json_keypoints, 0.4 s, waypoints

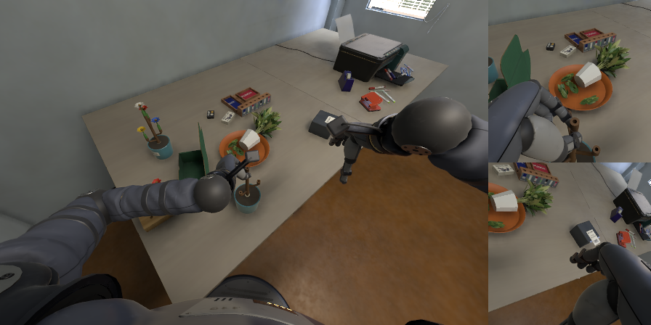R 440 -192 328, 0 0 -100, 100 0 0, 96, tips 15 -12 123, 21 106 124, 4 106 125, -13 107 122, -28 104 102. L 448 41 219, 33 -50 -80, -83 -55 0, 0, tips 16 -37 124, 16 -58 125, 7 -45 63, -10 -43 56, -22 -42 51. Base. Camera 125 9 683, 61 7 -79, 12 -99 0
{"right": {"points": [440.6, -191.8, 448.3, 382.4, -191.8, 328.4, 498.4, -191.8, 328.2], "thumb": [14.9, -12.0, 123.1], "index": [21.1, 105.6, 124.2], "middle": [3.9, 106.3, 125.3], "ring": [-12.5, 106.7, 121.6], "little": [-28.1, 104.4, 102.2]}, "left": {"points": [408.1, 100.4, 315.3, 439.8, 35.0, 219.3, 456.4, 46.1, 219.3], "thumb": [15.6, -37.2, 123.8], "index": [15.8, -58.3, 125.1], "middle": [6.5, -44.8, 62.7], "ring": [-9.9, -43.2, 55.7], "little": [-21.8, -42.0, 50.9]}, "base": [0.0, 0.0, 0.000]}

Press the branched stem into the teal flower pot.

{"left": {"points": [408.0, 99.0, 311.0, 439.6, 33.6, 215.0, 456.3, 44.7, 215.0], "thumb": [18.1, -61.7, 112.8], "index": [20.8, -33.3, 112.6], "middle": [6.5, -44.8, 63.7], "ring": [-9.9, -43.2, 56.7], "little": [-21.2, -41.2, 51.5]}, "base": [0.2, 0.0, 0.000]}
